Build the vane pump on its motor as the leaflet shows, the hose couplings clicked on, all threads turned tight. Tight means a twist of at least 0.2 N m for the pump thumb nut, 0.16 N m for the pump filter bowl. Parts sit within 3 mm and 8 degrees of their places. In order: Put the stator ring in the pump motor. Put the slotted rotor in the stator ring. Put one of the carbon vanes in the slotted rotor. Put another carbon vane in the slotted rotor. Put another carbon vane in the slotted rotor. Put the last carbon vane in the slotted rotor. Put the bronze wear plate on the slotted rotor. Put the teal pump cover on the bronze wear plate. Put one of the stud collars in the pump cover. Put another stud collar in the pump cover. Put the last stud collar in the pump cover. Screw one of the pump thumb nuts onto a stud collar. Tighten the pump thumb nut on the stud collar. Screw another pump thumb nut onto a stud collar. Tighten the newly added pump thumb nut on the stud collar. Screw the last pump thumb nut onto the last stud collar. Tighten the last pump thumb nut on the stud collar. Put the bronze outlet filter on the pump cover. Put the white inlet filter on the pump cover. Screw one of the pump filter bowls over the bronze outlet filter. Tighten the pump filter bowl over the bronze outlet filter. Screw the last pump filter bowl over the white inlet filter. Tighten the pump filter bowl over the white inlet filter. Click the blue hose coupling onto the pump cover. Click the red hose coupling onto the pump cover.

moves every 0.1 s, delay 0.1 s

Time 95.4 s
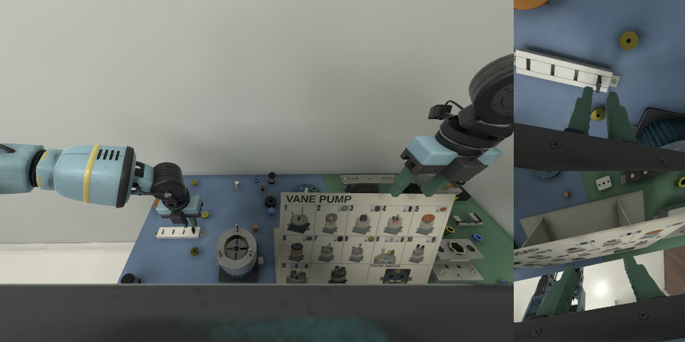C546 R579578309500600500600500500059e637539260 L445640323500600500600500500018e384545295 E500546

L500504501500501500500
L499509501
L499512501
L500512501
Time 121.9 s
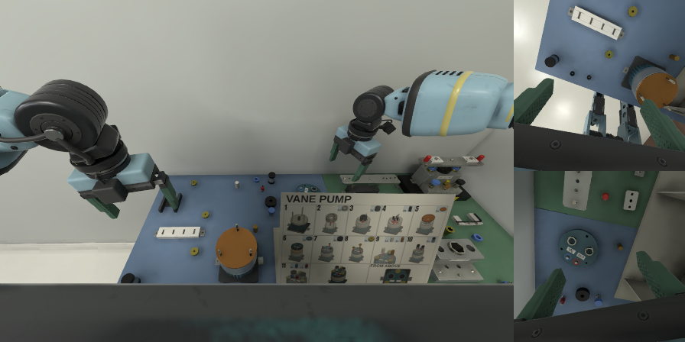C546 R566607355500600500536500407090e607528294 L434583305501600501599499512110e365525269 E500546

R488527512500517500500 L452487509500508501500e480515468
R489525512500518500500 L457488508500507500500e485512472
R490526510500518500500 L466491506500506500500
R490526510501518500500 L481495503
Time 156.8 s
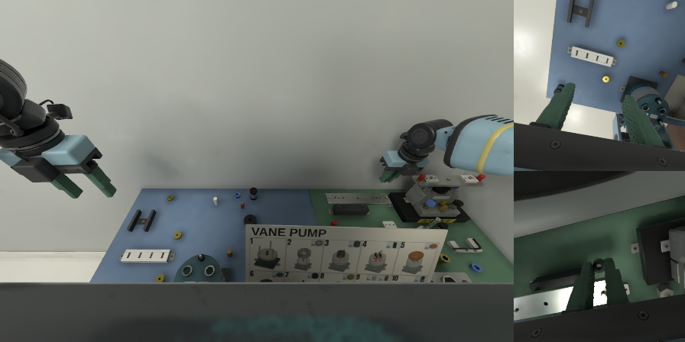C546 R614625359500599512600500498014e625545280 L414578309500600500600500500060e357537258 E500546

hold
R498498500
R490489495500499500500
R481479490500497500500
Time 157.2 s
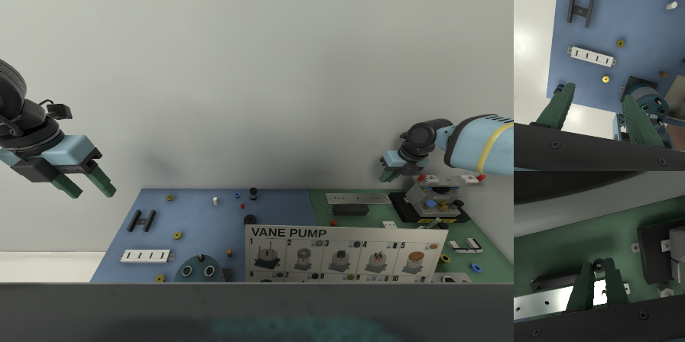C546 R612623358500599512600500499014e626544279 L414578309500600500600500500060e357537258 E500546

R470474485500496500500
R462474481500495500500e505484492
R458475479499495500500
R457476479499495500500
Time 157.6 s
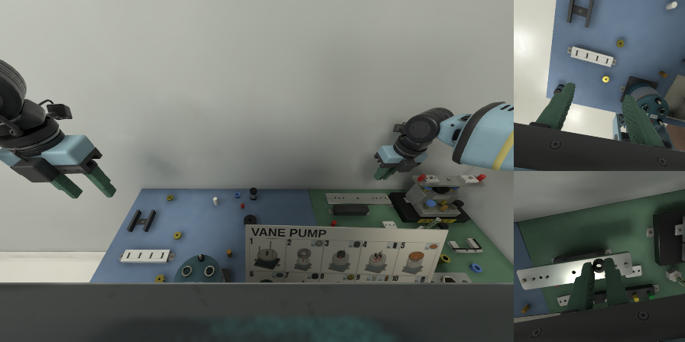C546 R597611350500599512600500506014e628537276 L414578309500600500600500500060e357537258 E500546

R457477479500495500500
R457477478500495501500
R457478478499495501500e495485503
R456479479499494500500
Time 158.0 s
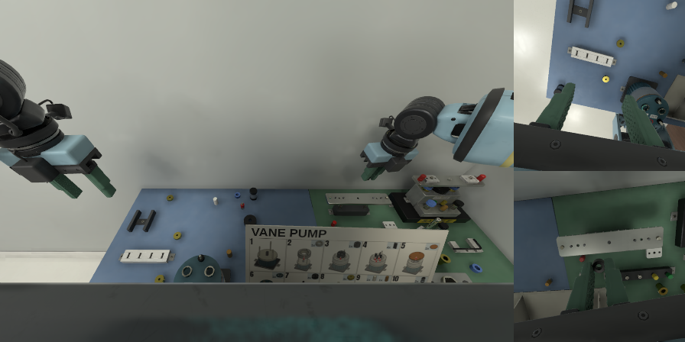C546 R580602342499599512599500513014e628534275 L414578309500600500600500500060e357537258 E500546

R456480479500494500500
R456480478500495500500
R456480477499495501500
R455481478499495501500e482483514
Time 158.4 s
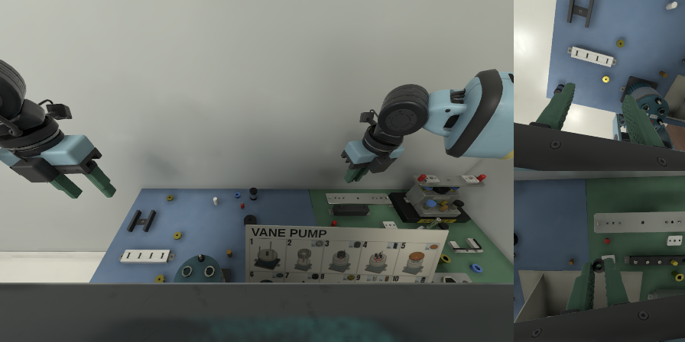C546 R558592331498599512598500522014e622527280 L414578308500600500600500500060e357537258 E500546

R455482478500495500500
R455482478500495500500
R455483477500495501500
R455484477500495501500e470483516
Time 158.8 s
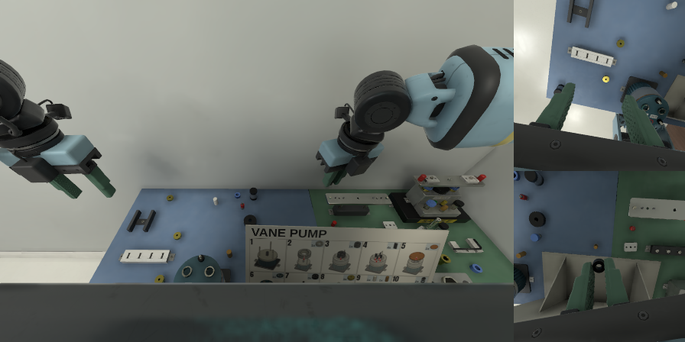C546 R538585321497599512596500529014e612519287 L414578308500600500600500500060e357537258 E500546

R455485477500495500500e467481516
R454486477499495500500e464484516
R454489477499495500500e463484514
R453489477500494501500
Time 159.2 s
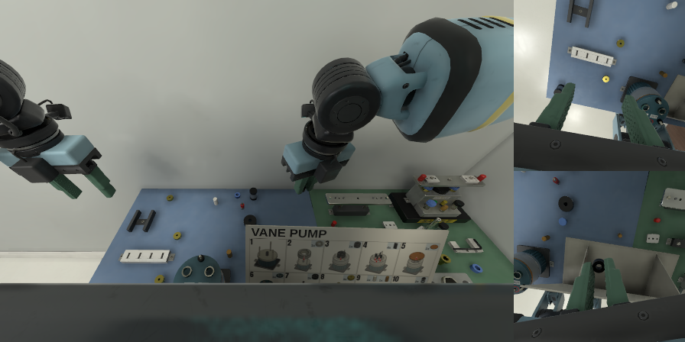C546 R518579311496599511593499536014e596511294 L414578309500600500600500500060e357537258 E500546

R453492476500494501500
R453494476500495500500
R453498477500495500500
R453503477500495501500e452494506
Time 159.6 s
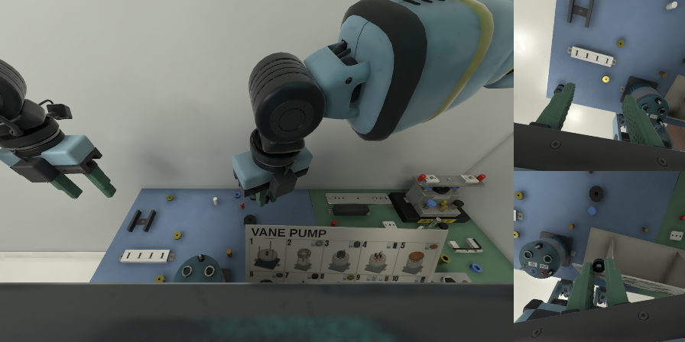C546 R497576301496599511590499544014e576507300 L414578309500600500600500500060e357537258 E500546

R455511477500495501500e451498504
R458519478500495501500e452504504
R465531482500495501500
R473540487500495500500
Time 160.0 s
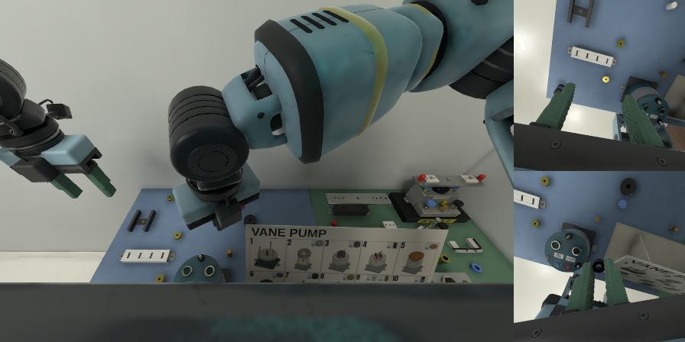C546 R479585291494599510586500550014e555509302 L414578308500600500600500500060e357537258 E500546

R484541492500495500500
R493537496500496501500
R498522498
hold
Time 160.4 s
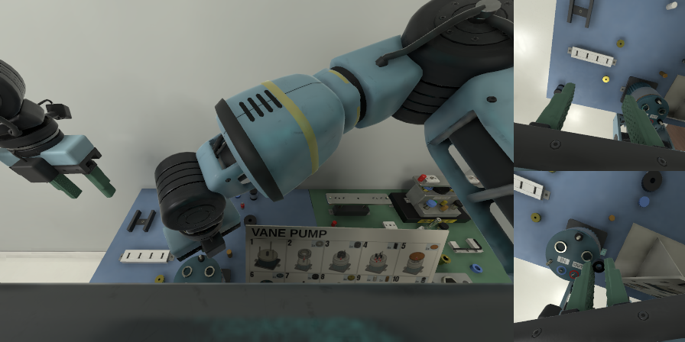C546 R474600289493599510583500555014e547517304 L414578308500600500600500500060e357537257 E500546

hold
hold
hold
B497505500
B491512500
